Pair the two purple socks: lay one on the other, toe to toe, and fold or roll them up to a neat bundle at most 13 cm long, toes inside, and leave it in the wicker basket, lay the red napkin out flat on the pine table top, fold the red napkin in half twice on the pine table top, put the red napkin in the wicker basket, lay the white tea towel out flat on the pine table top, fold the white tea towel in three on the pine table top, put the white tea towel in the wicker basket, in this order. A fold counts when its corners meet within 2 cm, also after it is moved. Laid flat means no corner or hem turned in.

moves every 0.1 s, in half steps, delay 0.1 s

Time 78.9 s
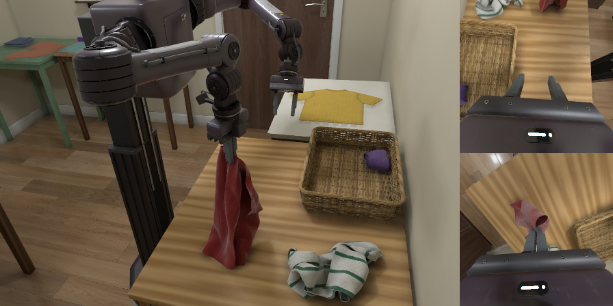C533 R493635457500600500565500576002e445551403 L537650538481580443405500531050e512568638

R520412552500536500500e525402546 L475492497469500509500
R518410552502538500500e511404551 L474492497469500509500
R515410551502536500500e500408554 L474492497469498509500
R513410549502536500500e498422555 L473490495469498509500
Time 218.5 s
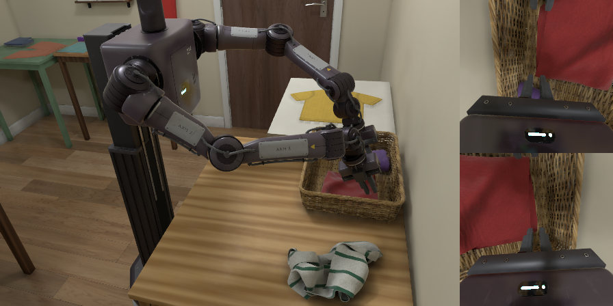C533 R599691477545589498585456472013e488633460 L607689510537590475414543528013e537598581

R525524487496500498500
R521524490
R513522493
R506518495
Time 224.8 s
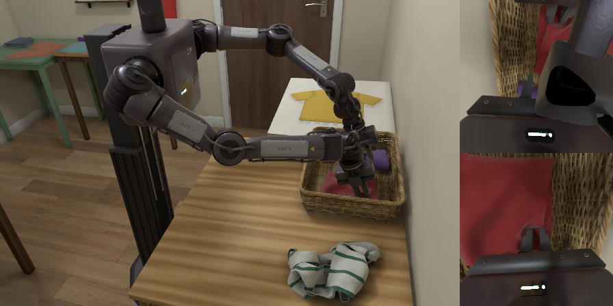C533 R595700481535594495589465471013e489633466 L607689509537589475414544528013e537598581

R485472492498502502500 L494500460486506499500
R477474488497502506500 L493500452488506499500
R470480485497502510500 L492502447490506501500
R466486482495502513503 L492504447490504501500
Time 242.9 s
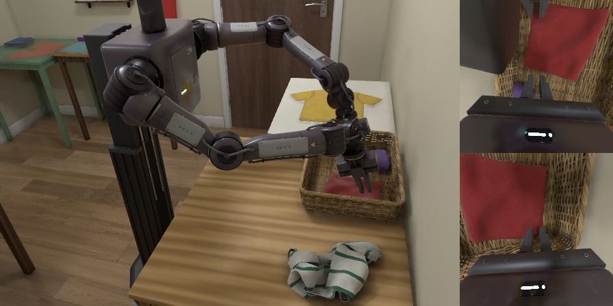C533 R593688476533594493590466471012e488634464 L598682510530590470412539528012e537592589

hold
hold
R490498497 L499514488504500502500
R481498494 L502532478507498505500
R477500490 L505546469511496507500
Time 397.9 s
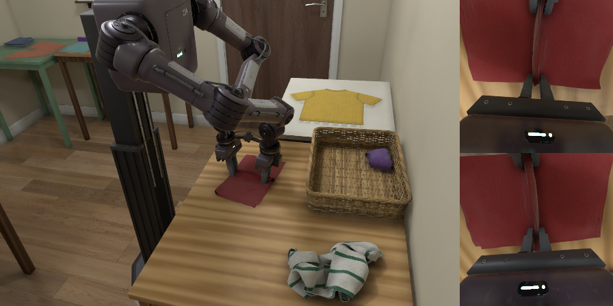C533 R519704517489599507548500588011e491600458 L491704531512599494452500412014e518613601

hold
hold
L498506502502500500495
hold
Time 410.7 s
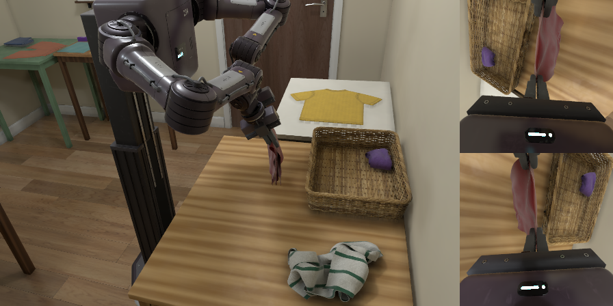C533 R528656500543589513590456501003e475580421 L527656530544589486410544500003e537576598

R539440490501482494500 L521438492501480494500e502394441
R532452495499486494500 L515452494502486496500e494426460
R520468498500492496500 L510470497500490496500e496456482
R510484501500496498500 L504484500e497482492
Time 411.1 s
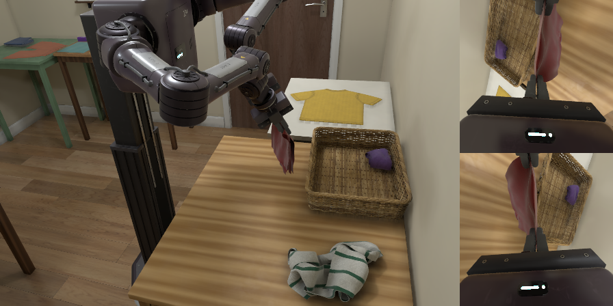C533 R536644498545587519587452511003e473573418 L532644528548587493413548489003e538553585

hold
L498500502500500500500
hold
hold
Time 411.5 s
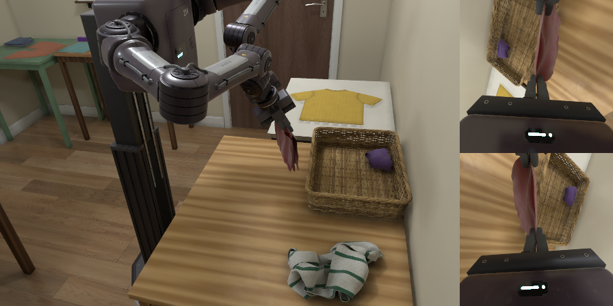C533 R537643498546587520587452512003e473572418 L533643528549587494413548487003e538551584

hold
hold
hold
hold
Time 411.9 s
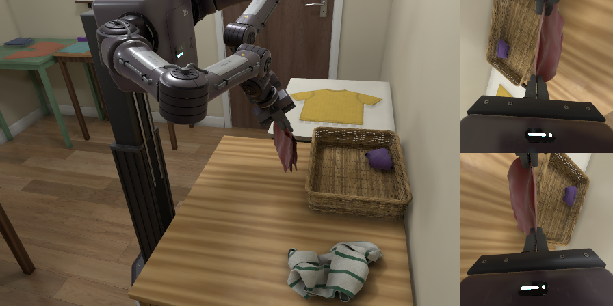C533 R537643498546587520587452512003e473572418 L533643528549587494413548487003e538551584

hold
hold
hold
hold
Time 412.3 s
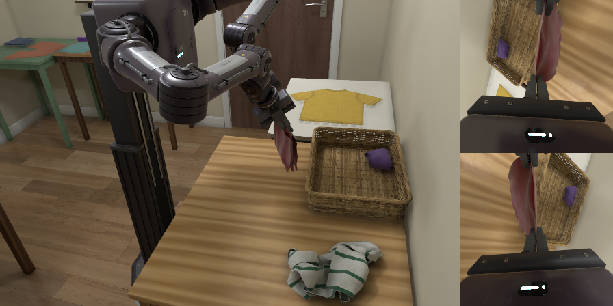C533 R537643498546587520587452512003e473572418 L533643528549587494413548487003e538551584

hold
hold
hold
hold
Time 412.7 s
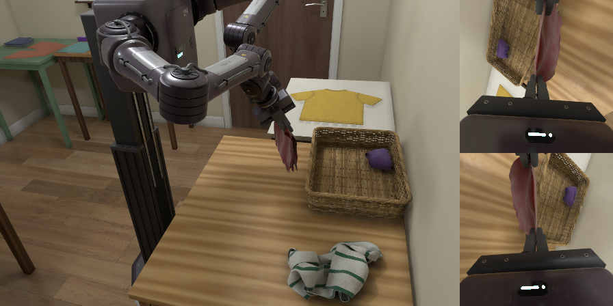C533 R537643498546587520587452512003e473572418 L533643528549587494413548487003e538551584

hold
hold
hold
R495506488501510506500 L503506488501508506500e499496512
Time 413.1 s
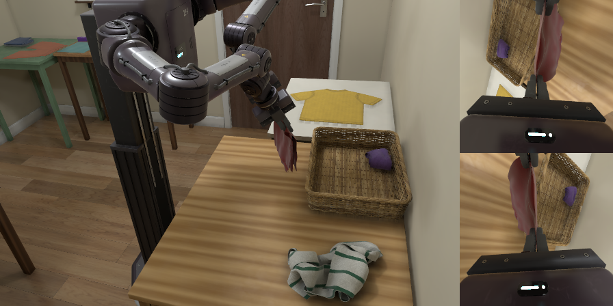C533 R537643498546587520587452512003e473572418 L533643528549587494413548487003e538551584

R491514477501518514500 L511514473503518512500e501496524
R491520471504524518500 L518518464504526516500e501508532
R490522467504528518500 L522522459502528520500e501516532
R490524463502532520500 L522524457502530520500e501514524
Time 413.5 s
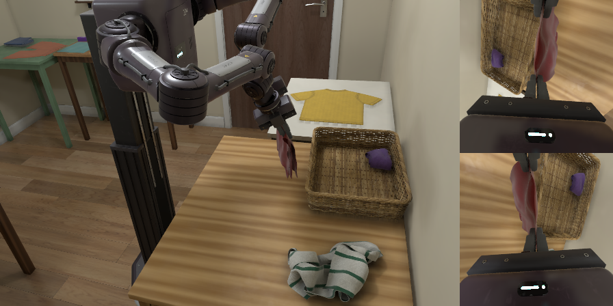C533 R535647492539591515592461498003e473572418 L536647522539592489408539502003e538551588

R488522463502532522500 L520522458502532520500
R488522463504530520500 L520522458502532520500
R488524463504530520500 L520522458502532520500
R488524463502530522500 L520524458504532520500
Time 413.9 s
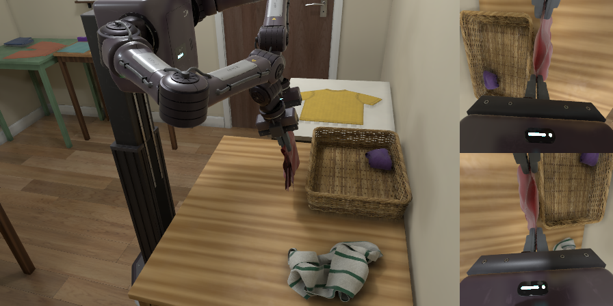C533 R533652484527596510594476475003e473574418 L541652512521597484406524524003e538554590

R488522465502530520500 L520524458504530520500
R489526471504526518500 L516524464502526518500
R488528477504520516500 L509526475501520514500
R487528491501512510500 L499528490503512510500
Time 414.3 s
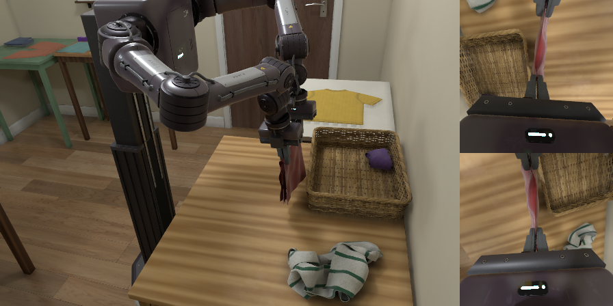C533 R531658477515599508589491455003e472576418 L545658503503599484411510544003e538558583

R484530504501506506500 L488530503503506506500
R477528512 L479528512
R471524515 L472526517
R468522518 L468522520500500500500e501508506
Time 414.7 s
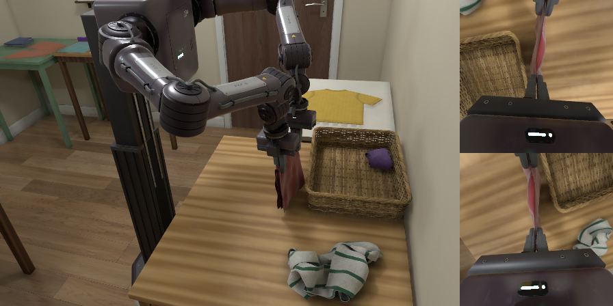C533 R528665477511599508587495451003e472579419 L542665504499599486412506548003e539562580

R466522520 L466522520
R464520520 L464522520
R462520520500500498500 L462520522
R462520522 L462518522498500498500
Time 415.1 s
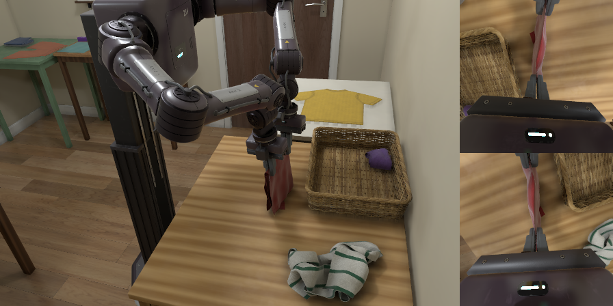C533 R520670481511599508587494451003e470582418 L535670508498599486412505548003e539564582

R460522522498500496500 L460522522498500496500
R458524523495500494500e498512502 L458526525497502494500
R458528525495500490500 L458528525495500490500
R458536525493500487500 L458536525493500487500
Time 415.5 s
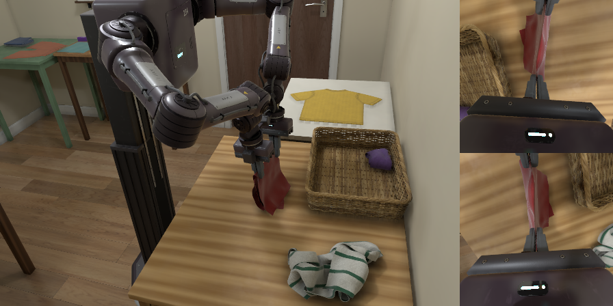C533 R511675486515599506587490451003e469585418 L527675513502599484413510548003e539568586

R456544525492500485500 L456544525490500485500e497526510
R456550525490500481500 L456550525488500481500e495534509
R456552525488500477500 L456552523488500477500e491550511
R456552525488500477500 L456552525488500477500e484564522
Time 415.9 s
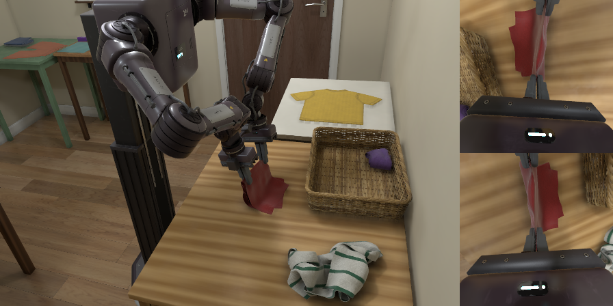C533 R502686491528596499585475453003e467593420 L517686518515596476415525547003e538574589

R458548525490500479500 L458548525488500479500e480568534
R460542522490500481500 L460542522490500481500e478564537
R464534520490500483500 L464536520492502483500e478552524
R470528517493500487500 L472528517493502487500e485532512
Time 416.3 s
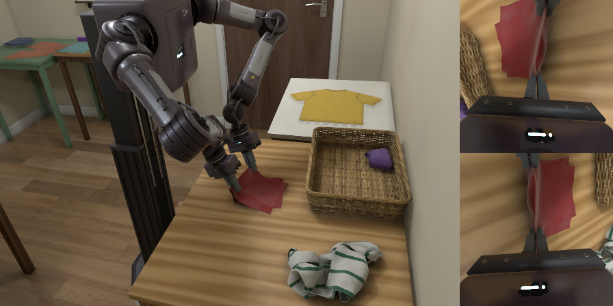C533 R493696496542590491579459455003e469599426 L508696523529591469420541544003e534589595

R477524512495500490500 L477522514493500491500e490522501
R483516508 L483516508495500494500e494516497
R488508503500500496500 L488508505498500496500e496510498
L496502502e496506502
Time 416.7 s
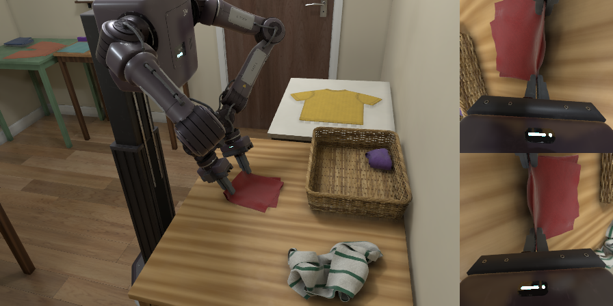C533 R489701499547587488577453457003e477601434 L504701525534587466423547543003e531595596

hold
R498500500
hold
R498500500500500500521 L498500500500500498521
hold
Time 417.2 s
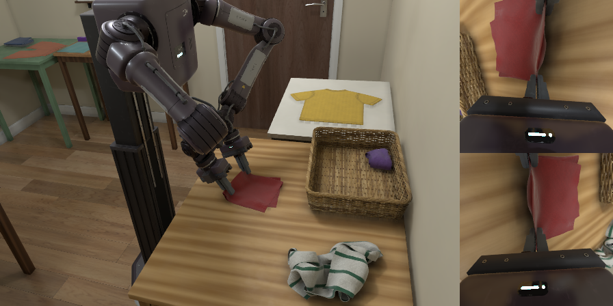C533 R489701499548587488576452457003e478601435 L504701526535587465423548542003e531595596

hold
hold
hold
hold
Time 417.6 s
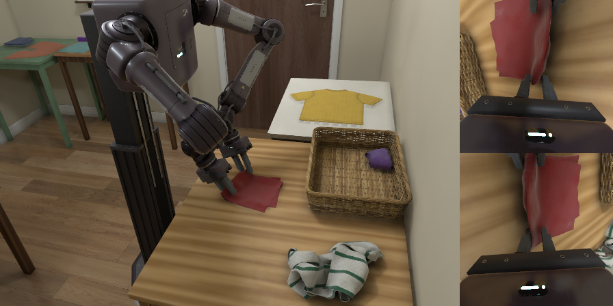C533 R488701499548587488576452457024e478601435 L504701526535587465423548542024e531596596

R496498502 L496498502
R490492505 L490492505
R483486508 L483486508e496502517
R475482513 L475480513e493506525
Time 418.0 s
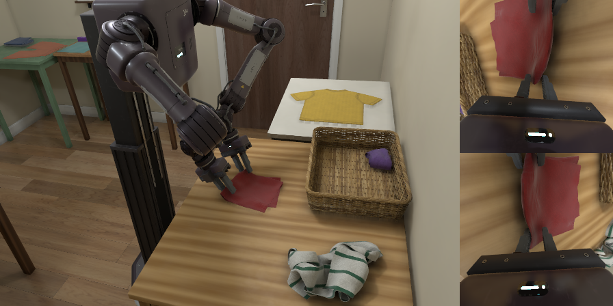C533 R487700499548587488576452457024e478601435 L503700526535587465423548543024e531595596

R472478517 L470478517e493506525
R470472517 L470472517500500500500e496500521
R471466513 L471466515e501494512
R479456506500500502500 L481456506e502488520
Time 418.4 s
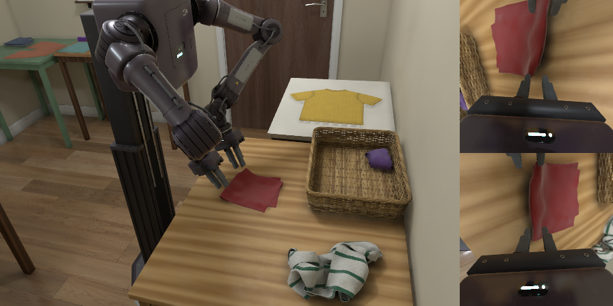C533 R481695503548587488576452457024e475604434 L496694530535587465423548542024e530596600

R488450497500500502504 L489450495502500502505e492494537
R496460478500500504500 L500460480505500506500e472516561
R500472466501500508500 L509474471505500508500e451544566
R502478460503500510511 L517480468507498507511e441564549
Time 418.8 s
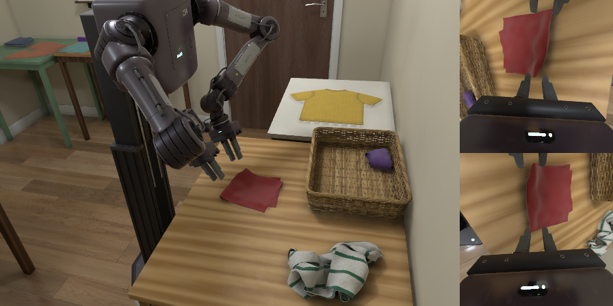C533 R479685500545588489578455457028e465604427 L495686527533589467422545543024e527596608

R499486452503500512500 L518488464509498507500e441576512
R498494448503502514500 L522494457511500509500e451578477
R498498444503502514500 L521496455511500509500e455572453
R499496438503500514506 L523498451511498511506e460566430
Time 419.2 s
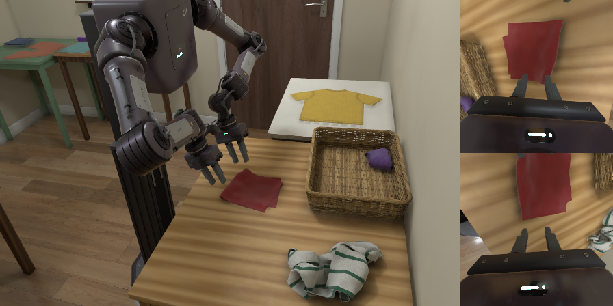C533 R479683489536593491581464455035e449599415 L500683519527593473419536545035e515612611

R502496423506500519500e431468471 L527500437514498515500e481550393
R506500409507502525500e447460473 L532502426518500518500e520508365
R520502405505502528500 L532506424520500520500e550464364
R537504414507502525500 L533514428520498518500e547448378
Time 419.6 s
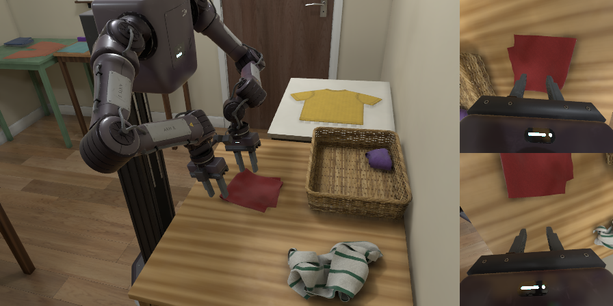C533 R481683471521598495586479453041e435592409 L506684504515598485415520548041e512621590

R548506426507502525500 L529520437518498518500e531448392
R548506443504502522503 L523520447516500516503e518450406
R536502462504502516500 L516514464509500511500e511458430
R522500478501500510500 L510508481505498506500e505472457
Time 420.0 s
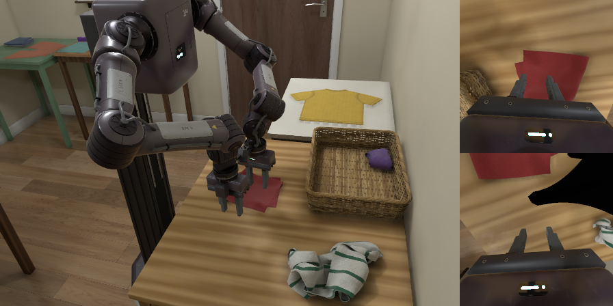C533 R491684455503600499587497451041e439587408 L512689490502600498413502549041e520610565

R507500491500500504500 L503502494
L498498500500500500500
L498498502
hold
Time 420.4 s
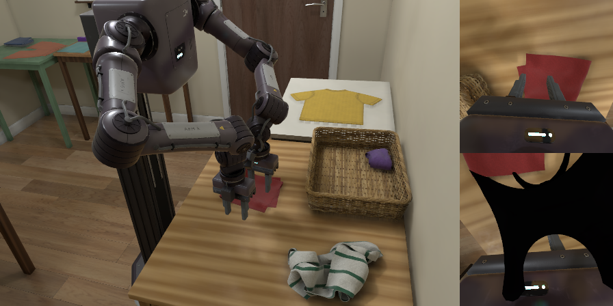C533 R493684453500600500587500451044e441587408 L512689488500600500412500548044e520606560

hold
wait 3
R500498504 L498498504
R501498506 L501498506
L500498504
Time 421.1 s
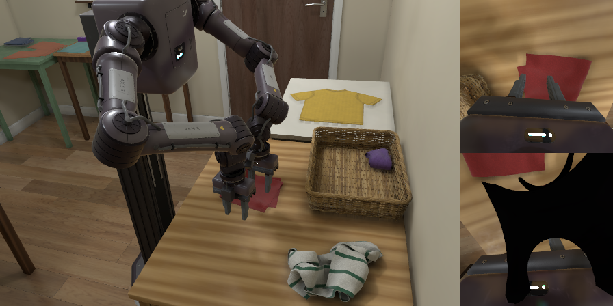C533 R493684453500600500587500451044e441588408 L512689488500600500412500548044e520606560

R498498502
L498498502
hold
L498512502e499496494
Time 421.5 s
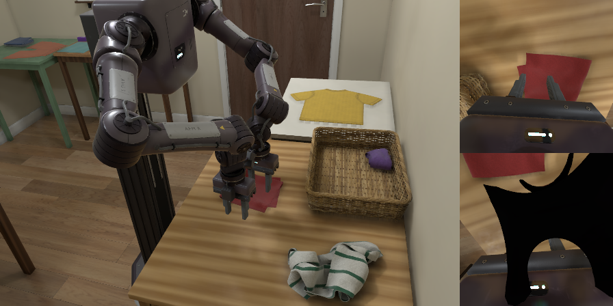C533 R493684454500600500587500451044e441588408 L513689488500600500412500548044e520606560

L498534502e501492490
L500546502e497498488
L500548502
L498542504
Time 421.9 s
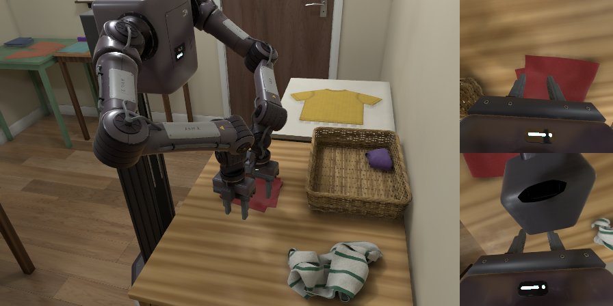C533 R493684454500600500587500451044e441588408 L513697488500600500412500548044e520605559

L498534504
L498522502
L496512502
L498504502500500500497
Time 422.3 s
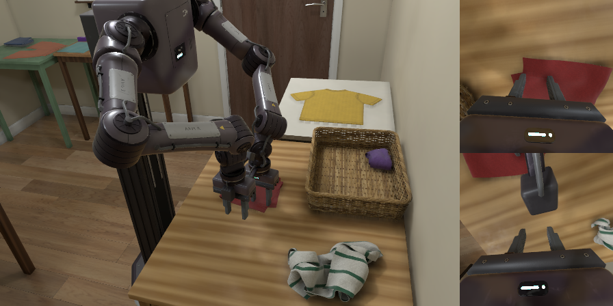C533 R493684454500600500587500451044e441588408 L513704488500600500412500548044e518608558

L498504502
hold
L498504502500500500490
L498504504500500500490
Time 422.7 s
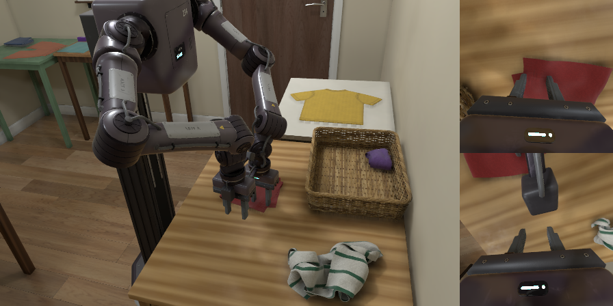C533 R493684454500600500587500451044e441588408 L513704488500600500412500548035e518608558

L498504504500500500490
L498504504500500500490
L496504504500500500490
L496504504500500500490
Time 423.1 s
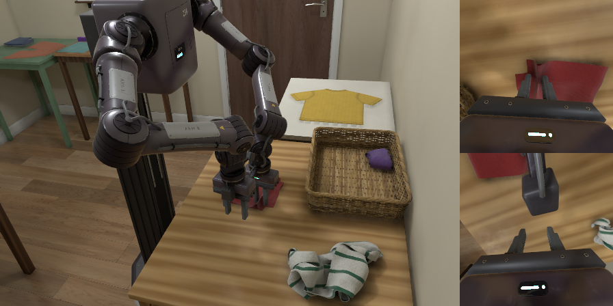C533 R493684454500600500587500451044e441588408 L513704488500600500412500548016e518608558

L496504504500500500492
L497504506500500500494
hold
L498504504500500502495
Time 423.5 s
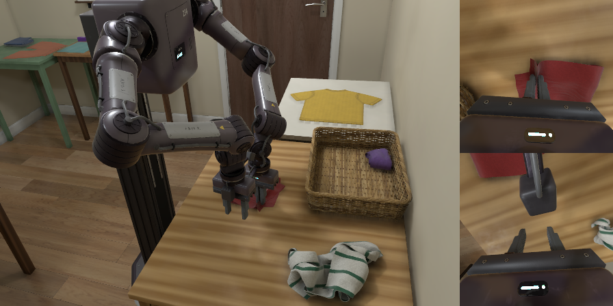C533 R493684454500600500587500451044e441588408 L513704488500600499412501548004e518608558

hold
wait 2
L500498504
L501490506
L501478508
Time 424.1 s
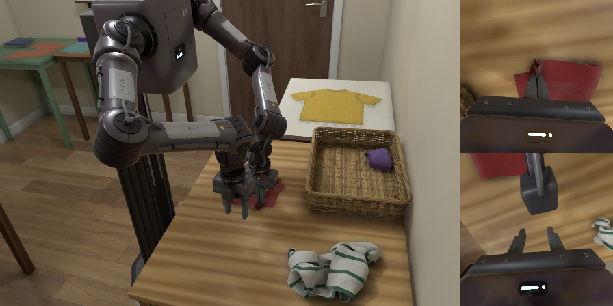C533 R493684454500600500587500451044e441588408 L513704488500600499412500548003e518608558

L501470508
L501472506
L501474506
L500478504
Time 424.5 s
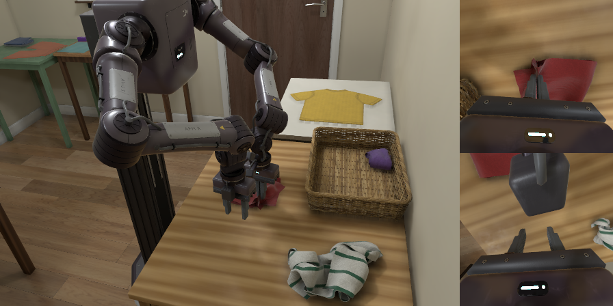C533 R493684454500600500587500451044e441588408 L513699489500600499412500548003e520607560

L500486504
hold
hold
L498498502
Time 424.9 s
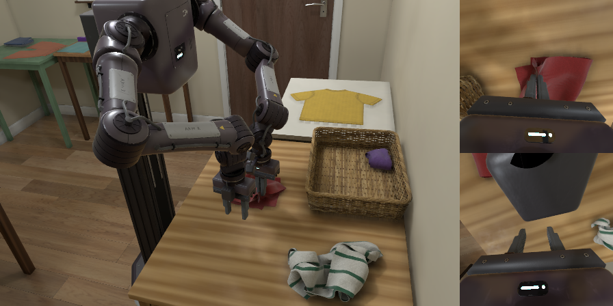C533 R493684454500600500587500451044e441588408 L513696490500600499412500548003e521606561

hold
L493486507
L483470512e510486503
L473458515e520472502
R498498502500500500497 L466450518e524460497
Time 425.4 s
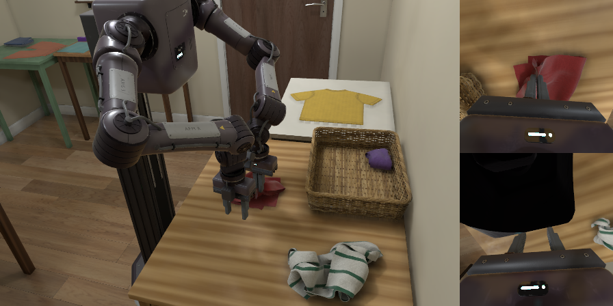C533 R493684454500600500587500451044e441588408 L511691491500600499412500548003e522604562

R500498502 L460448522e526454497
R502500504 L458450525e524452495
R509502513 L455456527e521452492
R520504520 L453460529e519448490
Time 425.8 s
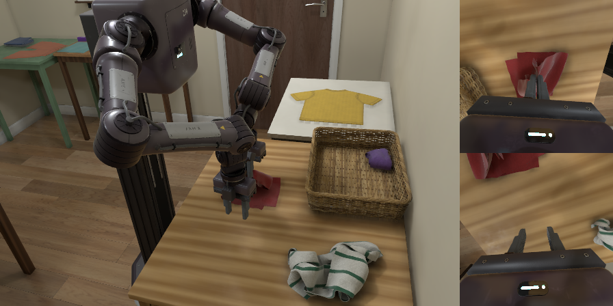C533 R494685454500600500587500451041e442588408 L502680495500600499412500548003e528595562

R531510529498500500473 L449466530e513454487
R540512538498500500466 L447474530e508456483
R543514544 L447482530e504460479
R541512542500500500488 L451488529e500468480
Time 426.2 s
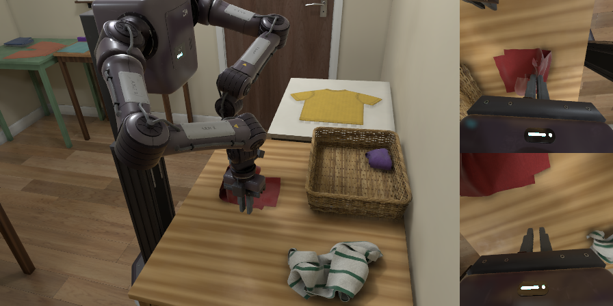C533 R501687461500600500587500451006e450592412 L491674502500600499412500548003e531584560

R532510533 L460492522e498478484
R520506522 L473494515e499482488
R511502513 L485498510e499486492
Le500496498
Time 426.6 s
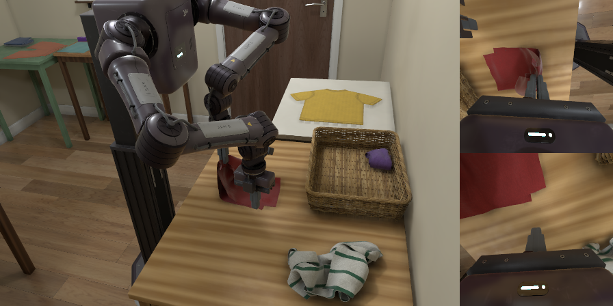C533 R508689467500600500587500451000e458596417 L484672506500600499412500548003e531578556

hold
L500498502
hold
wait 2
R500508516 L496498504
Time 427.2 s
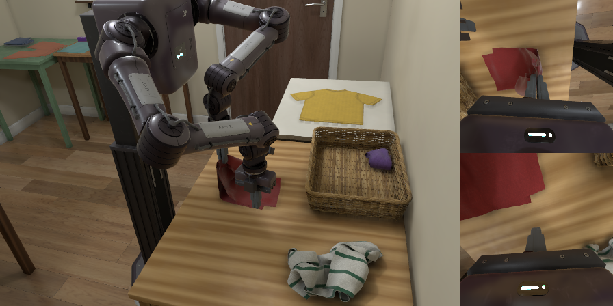C533 R508689467500600500587500451000e459596418 L484672506500600499412500548003e531578556

R499520530 L492498505e499488494
R500528540 L491496507e497478486
R501532544 L489496507e497482488
R500532542 L488496505
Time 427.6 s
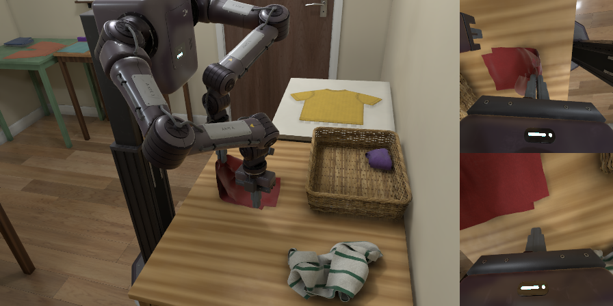C533 R508693472500600500587500451000e462599421 L483672506500600500412500548003e531575554

R502528536 L490498505
R501526524 L494498505
R501524514
R501520510
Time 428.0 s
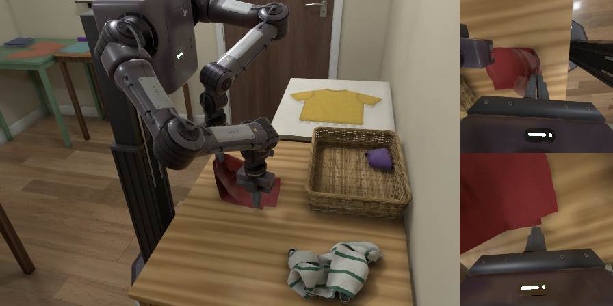C533 R509700480500600500587500451000e465604426 L481672507500600499412500548003e531575553

R499518508
R499512506
R498506502 L496500502
R498504502 L490500505
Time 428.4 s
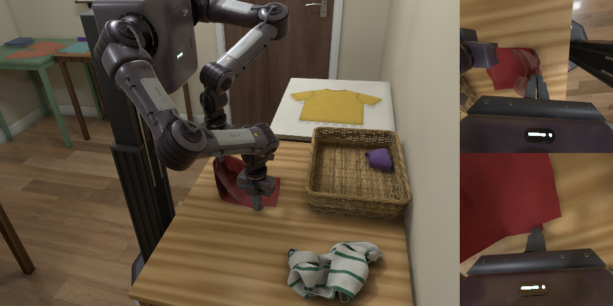C533 R509704481500600500587500451000e466606428 L481672507500600499412500548003e531575553

L483498510
L477498512
L475500513
L475500513
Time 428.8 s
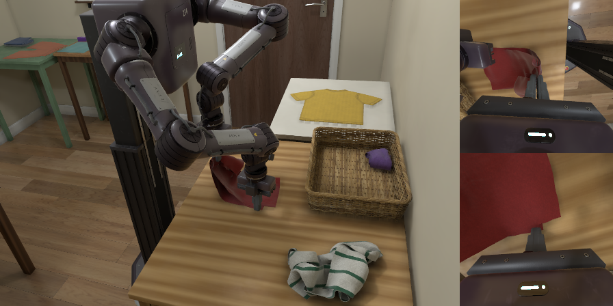C533 R509704481500600500587500451000e466606428 L478672508500600499412500548003e530575552

L475498513
L481498510
L489498507
hold
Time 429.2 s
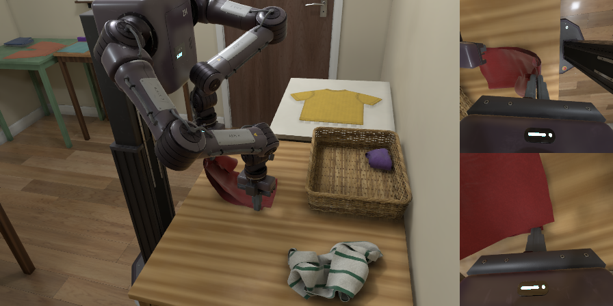C533 R509704481500600500587500451000e466606428 L473672511500600499412500548003e529577551

hold
L498500502
hold
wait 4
L494496503502500502500e499488494
